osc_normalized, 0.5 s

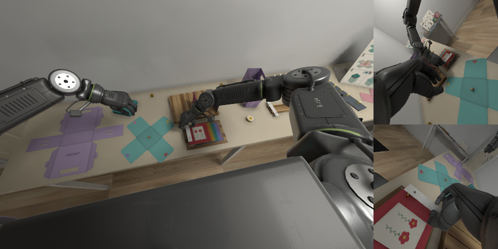R 419 -79 848, -7 -1 -100, -3 100 0, 8, tips 14 24 91, 15 53 91, 5 37 53, -8 34 48, -18 35 43. L 455 154 1004, 10 -14 -99, 17 98 -12, 12, tips 13 -27 105, 19 -52 106, 5 -52 105, -9 -34 56, -18 -33 50. Base. Head -12 60. Camera 119 -13 1421, 49 -10 -87, -20 -98 0

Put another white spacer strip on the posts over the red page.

[-0.024, -0.017, -0.037, 0.001, 0.002, 0.017, 1.00, 0.000, 0.000, 0.000, 0.000, 0.000, 0.000, 0.000, 0.000, 0.000, 0.000, 0.000, 0.000, 0.000, 0.000, 0.000, 0.000, 0.000, 0.000, 0.000, 0.000, 0.000, 0.70, 0.000, 0.000, 0.000, 0.000, 0.000, 0.000, 0.000, 0.000, 0.000, 0.000, 0.000, 0.000, 0.000, 0.000, 0.000, 0.000, 0.000, 0.000, 0.000, 0.000]
